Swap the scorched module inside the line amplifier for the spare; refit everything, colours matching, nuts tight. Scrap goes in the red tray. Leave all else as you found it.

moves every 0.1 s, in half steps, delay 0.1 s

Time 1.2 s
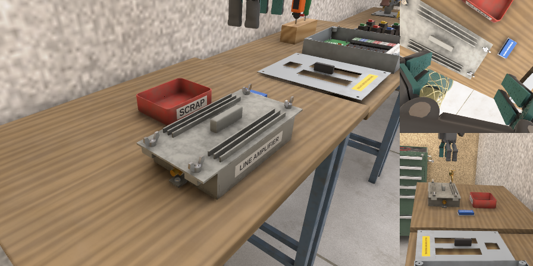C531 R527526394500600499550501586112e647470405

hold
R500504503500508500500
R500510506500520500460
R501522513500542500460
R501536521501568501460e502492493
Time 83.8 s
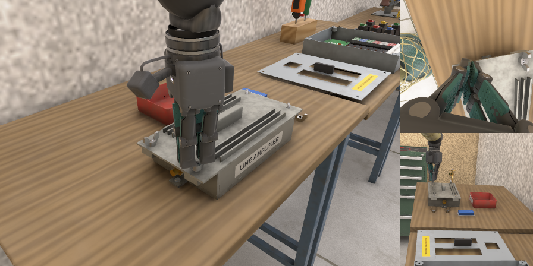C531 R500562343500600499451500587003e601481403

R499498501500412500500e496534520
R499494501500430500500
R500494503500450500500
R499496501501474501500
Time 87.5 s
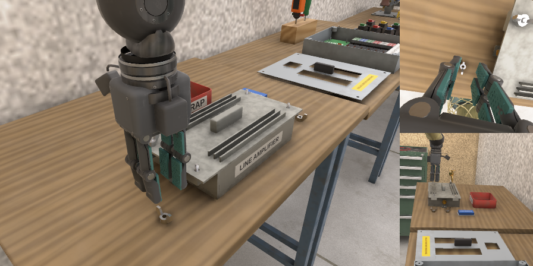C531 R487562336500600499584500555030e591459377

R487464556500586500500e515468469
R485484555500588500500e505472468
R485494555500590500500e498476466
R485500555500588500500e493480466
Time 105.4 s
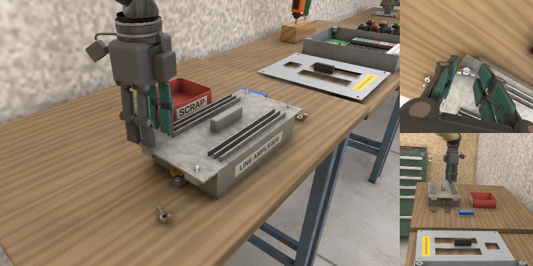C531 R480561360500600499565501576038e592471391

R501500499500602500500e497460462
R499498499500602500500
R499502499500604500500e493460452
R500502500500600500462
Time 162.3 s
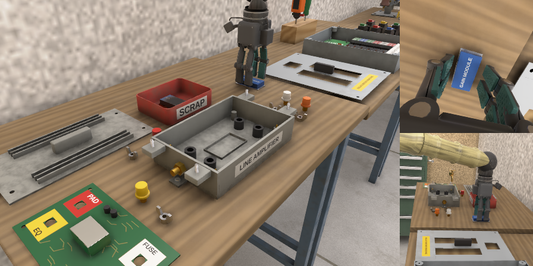C531 R536578458499600499567501574055e649497422

R499502499
hold
R500498497500500500460
R501498499500500500460
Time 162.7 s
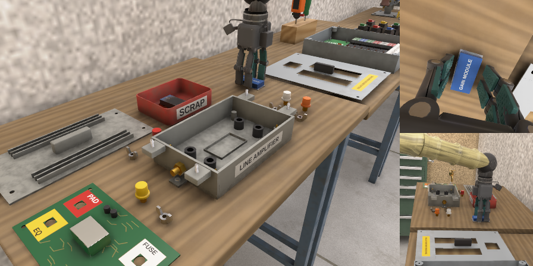C531 R536578458499600499567501574054e649497422

R500498500500500500460
R499498499500500500490
R499498499500500500490
R500498497500500500490
hold
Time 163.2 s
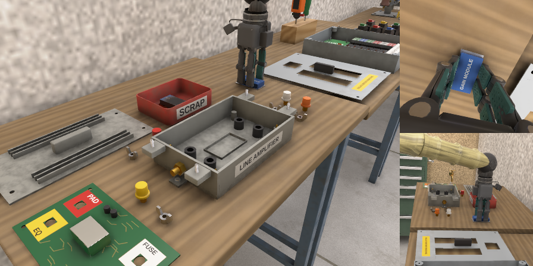C531 R536578458499600499567501574035e649497422

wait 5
R499484496
R498464489500506500500
R491438464500520500500
R482420437501534499500e496456479
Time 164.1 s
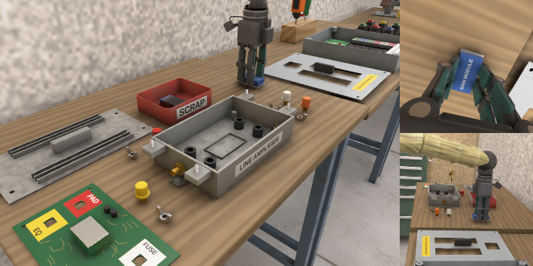C531 R536573456499600499570502572035e649493420

R472420408501548499500e491446473
R468436390499560499500e484438465
R466462381497564500500e477438464
R467486380497564500500e472444464
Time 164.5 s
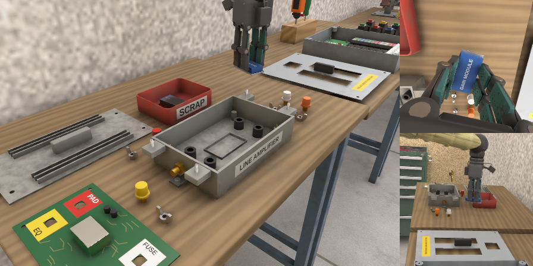C531 R530558436499600500592501540035e646480413

R467496380500566500500e466444461
R467500380500568500500e459444456
R465504380499566501500e455442452
R465514380497566500500e448444447
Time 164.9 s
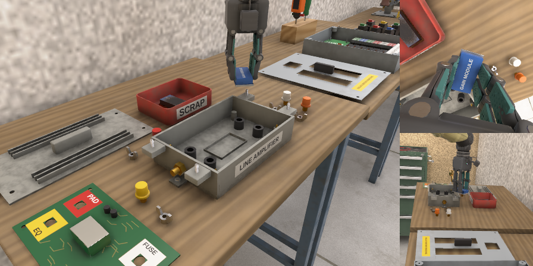C531 R523557410500600500600500490035e637467403

R466534381497566500500e437448444
R467552386499564501500e430454442
R472556403499554501500e432464448
R479546424499540501500e443476460
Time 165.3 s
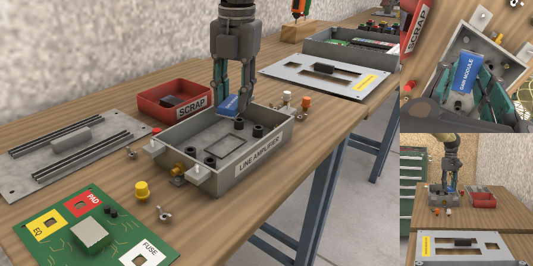C531 R515566385500600500583500445035e623457390

R489528456499524501500
R495512483499510501500
hold
R500500500
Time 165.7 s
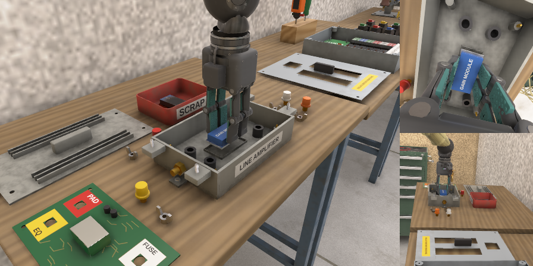C531 R513571377499600499574500433035e618455387

hold
hold
R500504500
R500510500
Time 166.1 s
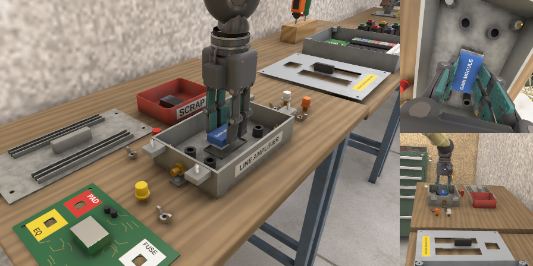C531 R513571377499600499574500433035e618455387

R500514497
R500514497
R500514500
R500512500
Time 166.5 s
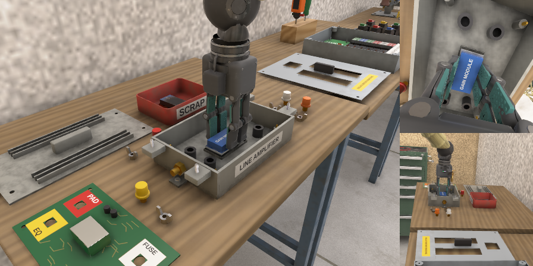C531 R513575376499600499574500433035e616456387

R499508499
R500506497
hold
R499502499
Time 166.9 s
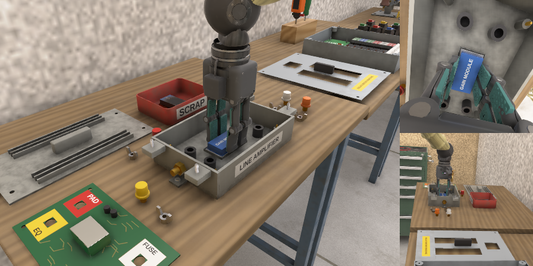C531 R513576377500600499574500433035e616456387

hold
hold
R499500499500500500519
Re501506507
hold
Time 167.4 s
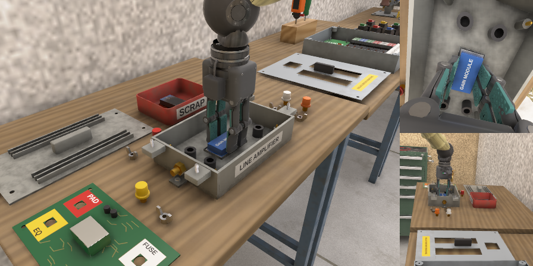C531 R513576376500600500574500433042e615456387

R500500500
R500492500
R500478497
R495458491500494500500
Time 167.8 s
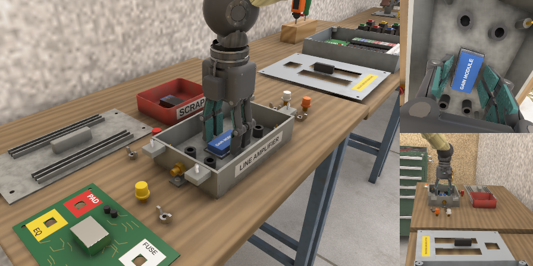C531 R513575376500600499574500433055e617456387

R484436482500484500500e510492493
R465432462500470500500e495498494
R446444439500452500500e466504493
R432466424500438500492e439512491
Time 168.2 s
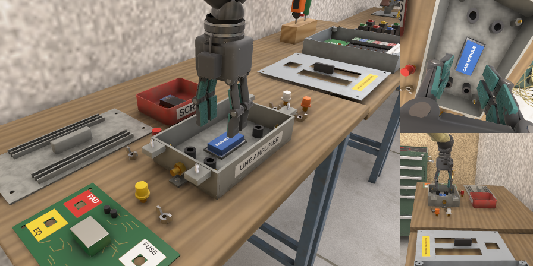C531 R508562370499600499584500446055e615455386

R425488417499432499500e424522489
R422500414500430500500e415530489
R421502415500430500500e417532487
R422500414500430500500e416532483
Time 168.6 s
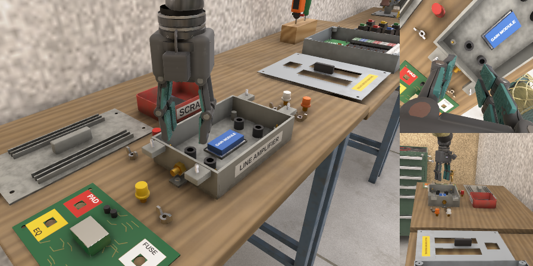C531 R491559353500600500600500495047e597460383

R422502414499430501500e416534480
R422508414499430501500e413540477
R422522417499430501500e412546473
R432532427499438501500e420546473
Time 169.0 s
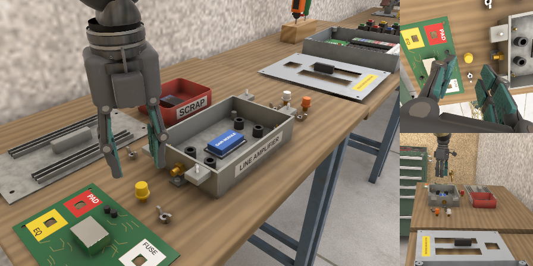C531 R476559336500600499591500542047e583466379

R446538439499450501500e433542478
R465532459500468503500e454532486
R482518481500484503500
R495504494
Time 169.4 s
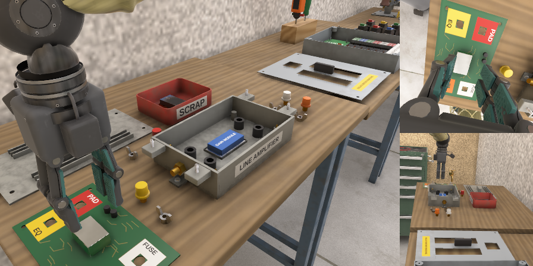C531 R464567323500600499569500572047e568475374

hold
R500500500500500500500
hold
hold
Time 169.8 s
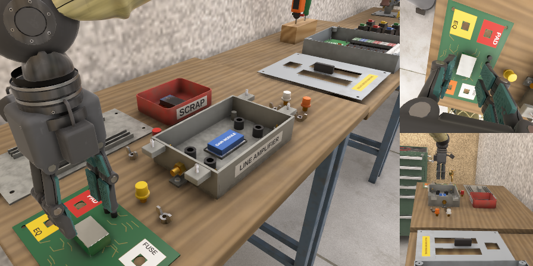C531 R463567322500600499567501574047e567476373

R501500499
hold
hold
R503500500
hold
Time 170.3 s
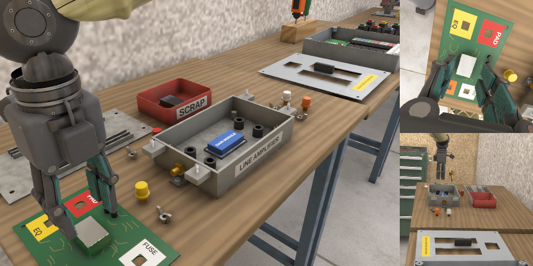C531 R464567322500600499567501574047e567476374

R500500500
hold
R499504499
R499516499
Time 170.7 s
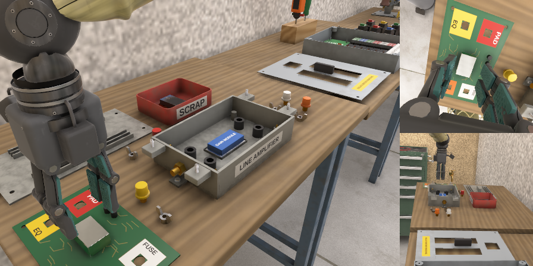C531 R464568322500600499567501574047e567476374

R499530499
R499536499
R500534500e490514504
R500526500e491514505
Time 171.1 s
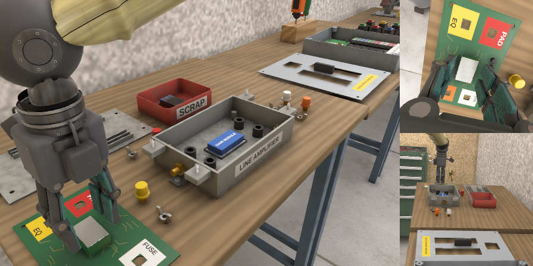C531 R463575322500600499567501574047e565478374

R500518500
R501510499
R501504499
hold
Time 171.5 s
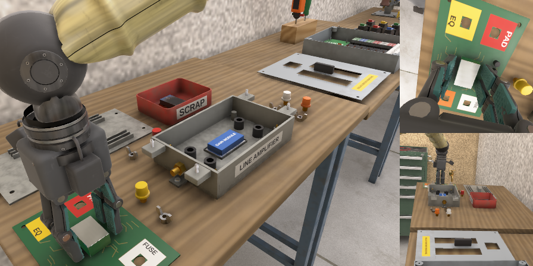C531 R464578322500600499567501574047e564479374

R500500500500500500460
R500500500500500500460
R500500500500500500460
R500500500500500500467
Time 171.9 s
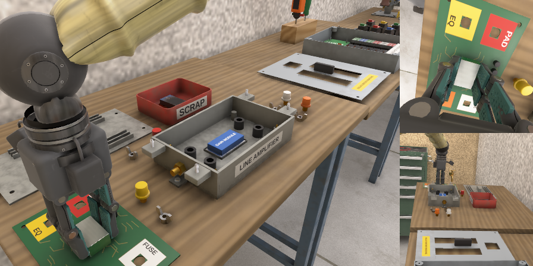C531 R464578322500600499567501574032e564479374

hold
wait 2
R499484499
R501466501
R511440509500492500500e525480509
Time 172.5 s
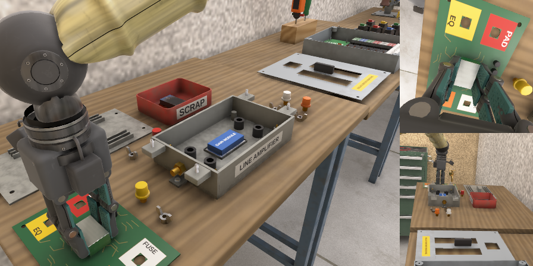C531 R463577322500600499567501574032e564479374

R523422522500480500500e540480525
R542422548500460500500e561486547
R561438569500444500500e577498568
R575466580500436500500e582514582
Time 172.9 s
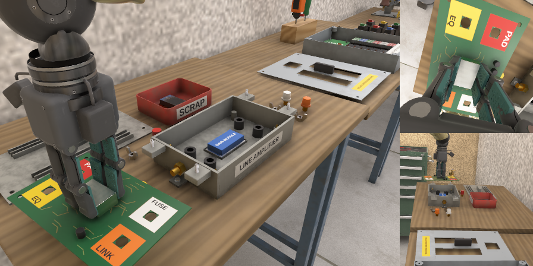C531 R469562327500600499554501584032e573475379

R579486588501430499500e585524585
R578498586500428497500e584532581
R578500583500430497500e585538577
R580500586501428499500e589540572
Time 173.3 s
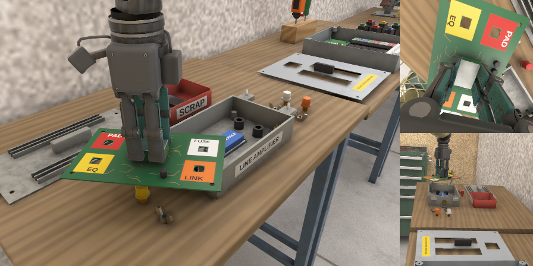C531 R485557346499600499505501600032e592479397

R580500586501428499500e592542567
R579502585500430497500e593544561
R575504583500432497500e590544553
R563512570500442500500e575544542
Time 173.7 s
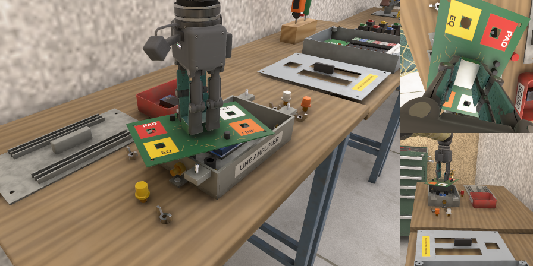C531 R505557367500600499448500585032e618491415

R548522551500456500500e554538532
R526536528501476499500e526528519
R510544510501490499500e507520510
R503532500e498512504
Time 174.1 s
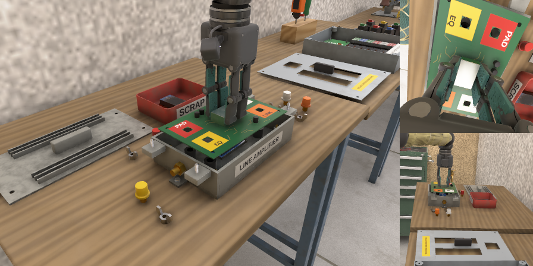C531 R513563377499600499426500568032e625498420

R501514499
hold
R499500499
hold
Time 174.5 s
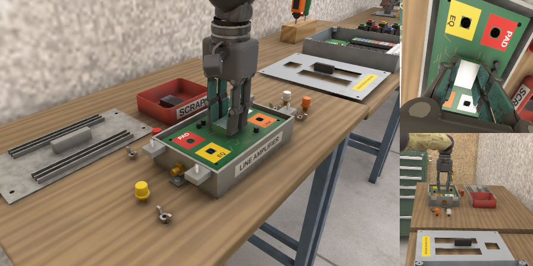C531 R514567377500600499426500567032e625499420

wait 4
R499498499
hold
hold
hold
R500502500
R500506500
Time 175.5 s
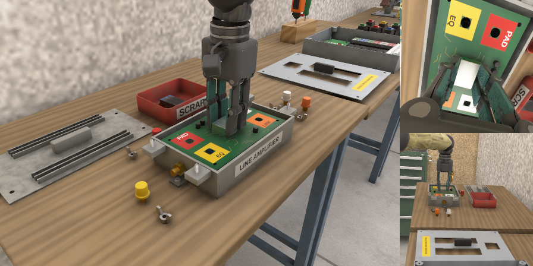C531 R513567377500600499426500567032e625499420

R500508500
R500510500
R501512499
R501512499
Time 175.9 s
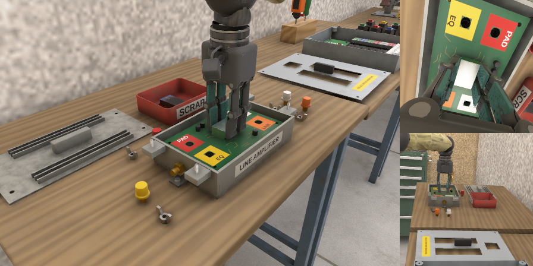C531 R513569377500600499426500567032e625499421

R501508499
R499504499
R499502499
hold
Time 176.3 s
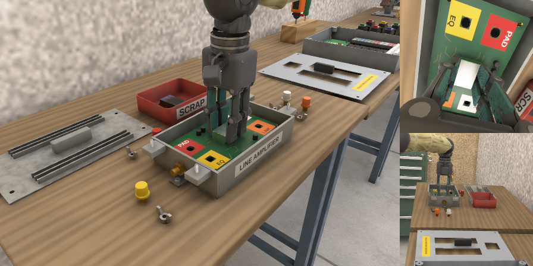C531 R513571377500600499426500567032e624500421

hold
R500502500500500500515
hold
hold
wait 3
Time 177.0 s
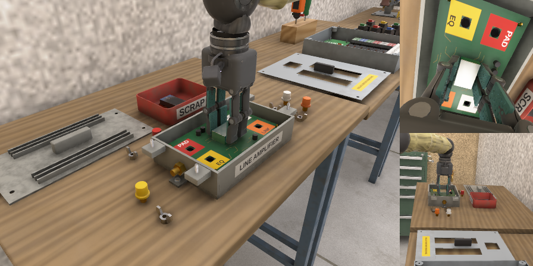C531 R513571377500600499426500567043e624500421

R500492497
R500482497
R501464501500502500500e507492499
R507446504500506500500e514488498
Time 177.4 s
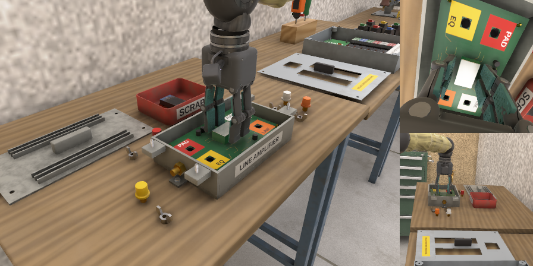C531 R513569377500600499426500567047e625499421

R521450516500520500500e531486498
R541466533500538500500e554494505
R562482549500554500489e576504511
R577494562500568500500e590514514
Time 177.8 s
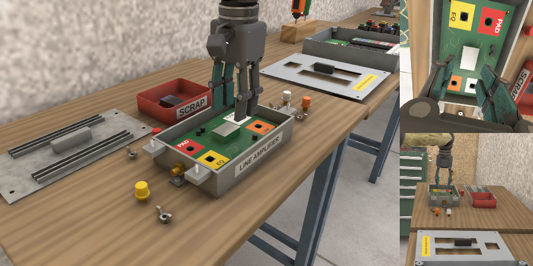C531 R520559382499600499442500581047e637497421

R583498565500574500500e597522513
R585500565501574499500e597528510
R585500568500578497500e597532508
R584498567499576499500e593538506
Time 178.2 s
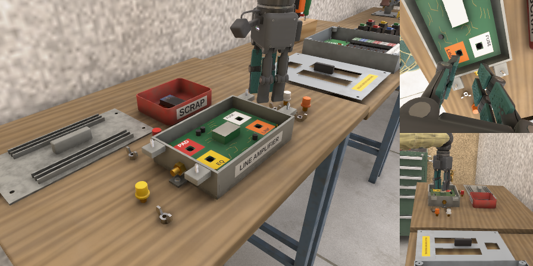C531 R538559397499600500494500600036e659504424

R584506567501576499500e592546505
R584518567501574499500e586554502
R574528559500568497500e575558501
R559534546500552497500
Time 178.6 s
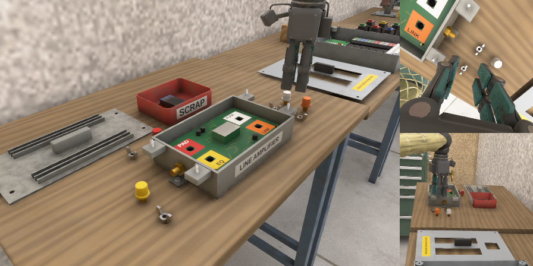C531 R555561410499600499544501590036e674512425

R537530531501534499500
R518514513501518499500
hold
hold
